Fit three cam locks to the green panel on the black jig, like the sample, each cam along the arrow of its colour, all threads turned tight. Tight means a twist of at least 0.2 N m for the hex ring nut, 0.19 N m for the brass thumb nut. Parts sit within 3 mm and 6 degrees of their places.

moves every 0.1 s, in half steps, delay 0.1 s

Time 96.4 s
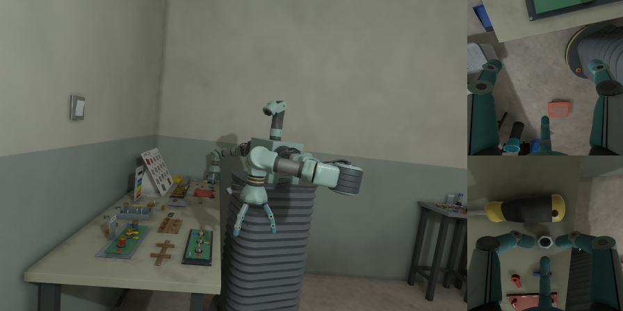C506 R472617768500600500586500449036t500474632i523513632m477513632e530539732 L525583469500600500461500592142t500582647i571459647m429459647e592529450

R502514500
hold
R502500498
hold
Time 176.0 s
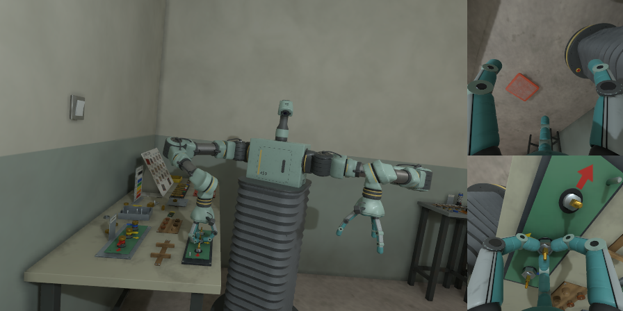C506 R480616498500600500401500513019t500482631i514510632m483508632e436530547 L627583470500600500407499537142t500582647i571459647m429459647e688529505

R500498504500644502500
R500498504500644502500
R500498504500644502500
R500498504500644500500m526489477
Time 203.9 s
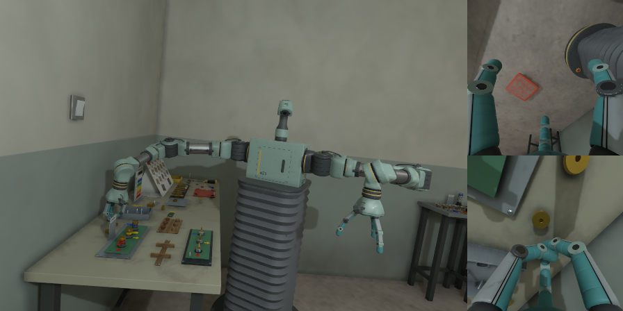C506 R376617531484599499402484491009t500513625i501500638m481511646e421535589 L626583470500600500407500537142t500582647i571459647m429459647e688529505

R502462502
R502462502
R502474502
Rt500500502
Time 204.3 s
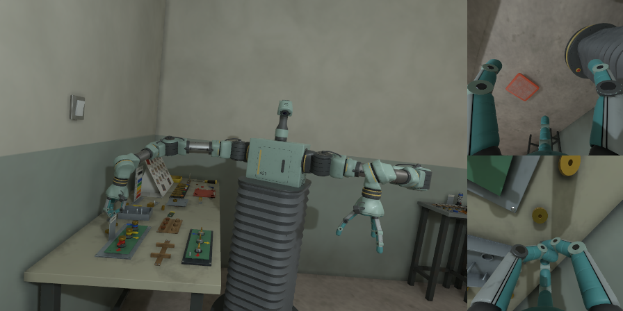C506 R376612531484599499402484491009t500514625i501500638m481511646e420532590 L626583470500600500407500537142t500582647i571459647m429459647e688529505

hold
Rt500499502
Rt500499502
R502496502t500487506i502502494m506496490
R500484502500502498500t500467507i519512495m499500486
R498470504501504494500t500462507i521514496m495503488
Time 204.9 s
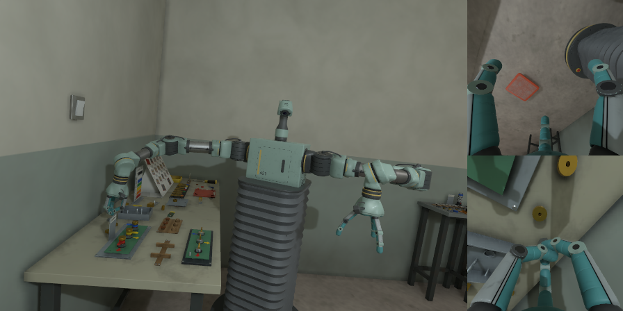C506 R376611532484599499402484491008t500513625i502500638m482510644e420531591 L626583470500600500407500537142t500582647i571459647m429459647e688529505

R491460511501510488500t500471507i514512496
R482460520500514484500t500486502
R477486526500518480500m498501500
R477512526498516480500
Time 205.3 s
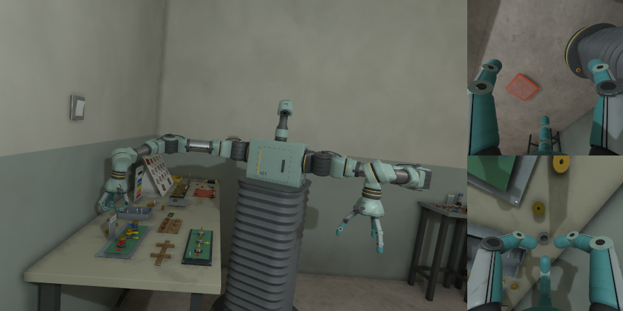C506 R374605534492600500400492497034t500475633i522512633m478513632e421530589 L626583470500600500407500537142t500582647i571459647m429459647e688529505

R486532519500512486500
R495534510
R500520504500502498500
R502508502
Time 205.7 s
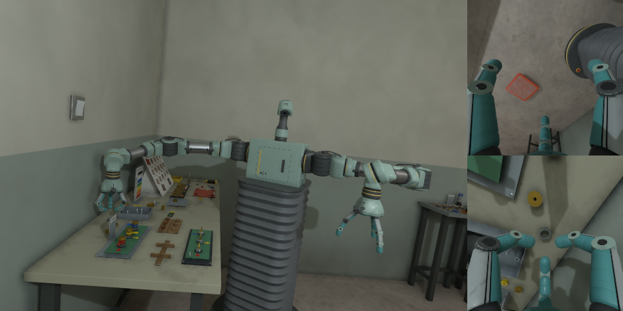C506 R372609536500600500400500504036t500474633i522513632m478513632e421533585 L626583470500600500407500537142t500582647i571459647m429459647e688529505

hold
hold
hold
R502512500
R504526500
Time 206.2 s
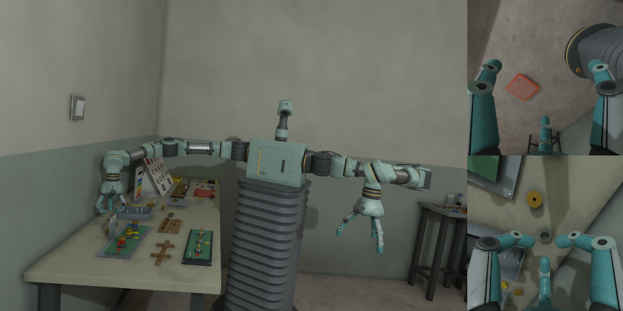C506 R372610536500600500400500504036t500474633i522513632m478513632e421534584 L626583470500600500407500537142t500582647i571459647m429459647e688529505

R504542500502500500500
R504546502
R502540502
R502530502
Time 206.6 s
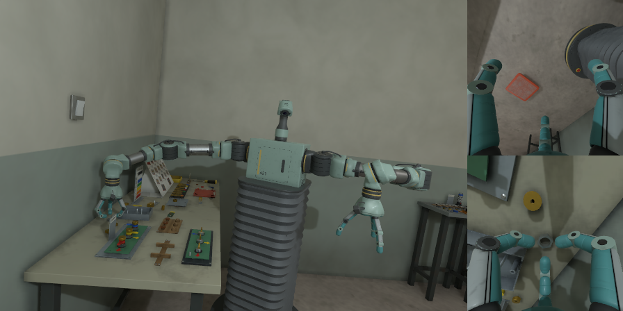C506 R372617536500600501400500504036t500474633i522513632m478513632e422538582 L626583470500600500407500537142t500582647i571459647m429459647e688529505

hold
R502504502
hold
hold
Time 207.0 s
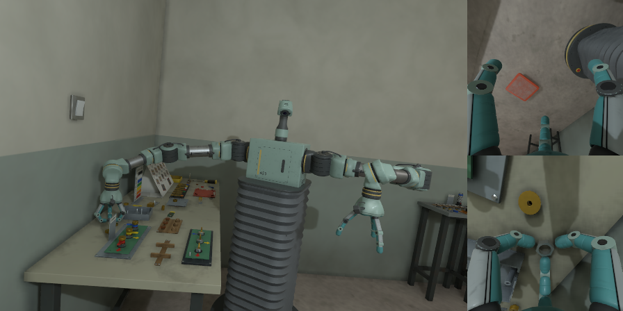C506 R372621536500600500400500504036t500474633i522513632m478513632e422540581 L626583470500600500407500537142t500582647i571459647m429459647e688529505

Rt500506500i497498500m504498500
Ri496498500
Rt500506500m504498500
Ri496498500m504498500
Rt500503500i496498500m504498500
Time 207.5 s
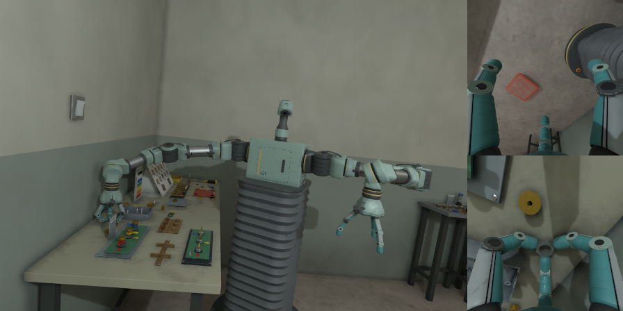C506 R372621536500600500400500504027t500480633i519511632m481511632e422540581 L626583470500600500407500537142t500582647i571459647m429459647e688529505

Ri496498500m504497500
Rt500499500i499500500m500499500
R502500502t500500498i497498498m503498498
Rt500503497i495497496m505497496
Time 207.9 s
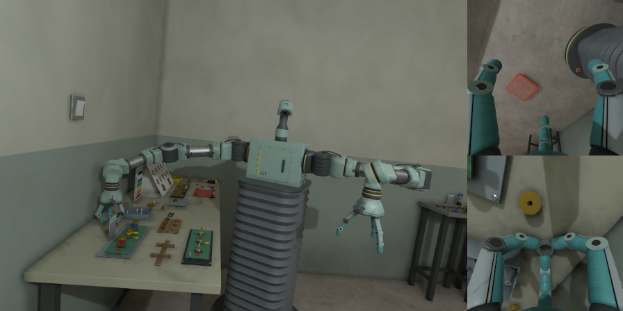C506 R372621536500600500400500504023t500481633i517510633m483510633e422540581 L626583470500600500407500537142t500582647i571459647m429459647e688529505

Rt500505497i493496496m507496496
R502494502t500504498
R502478502i494497497m506497497
R502456502
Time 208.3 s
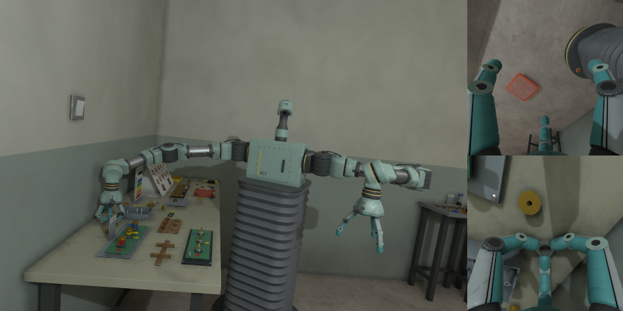C506 R372621536500600501400500504021t500481631i516509631m484509632e422540581 L626583470500600500407500537142t500582647i571459647m429459647e688529505

R504420500i495497497
R508396499500498502500
R538398482500492500500
R574420468500488500500
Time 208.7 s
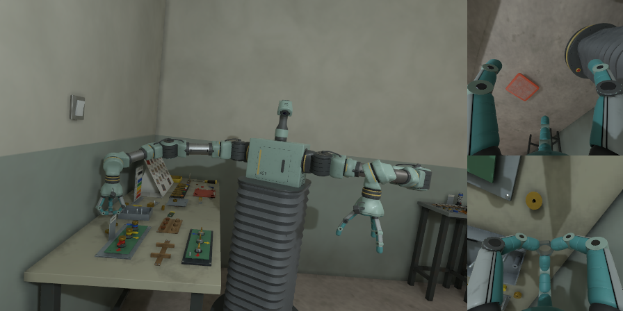C506 R372610536500600500400500503021t500481631i516509631m484509632e421533584 L626583470500600500407500537142t500582647i571459647m429459647e688529505

R606452449500484500500e498462518
R623478441500484500500e500474502
R629494438500482500500
R632498436500482498500
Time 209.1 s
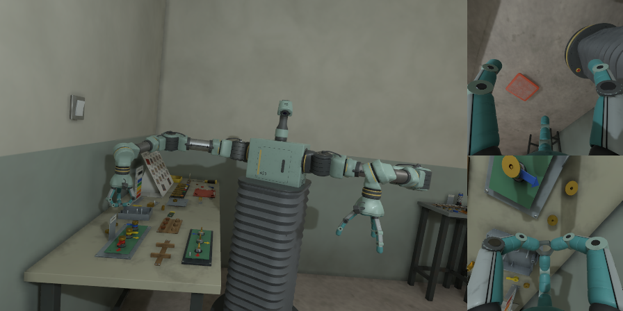C506 R388600528499600500400499495021t500481631i516509631m484509632e420526589 L626583470500600500407500537142t500582647i571459647m429459647e688529505

R632496436500482498500
R632496436500482498500
R631498438500482498500
R631498438498482498500
